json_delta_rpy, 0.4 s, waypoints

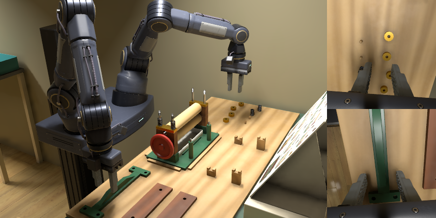R 377 -385 67, 0 1 -100, 100 0 0, 49. L 499 286 153, -1 -1 -100, -100 0 1, 32. Base. Camera 995 -989 691, -50 76 -42, 84 54 -5

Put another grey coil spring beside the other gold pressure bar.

{"right": {"position": {"x": 0.1, "y": 0.5, "z": -0.1}}, "left": {"position": {"x": 47.8, "y": 61.3, "z": -50.2}, "rotation": {"roll": 0.5, "pitch": -0.3, "yaw": 0.0}, "grip": 0.32}}
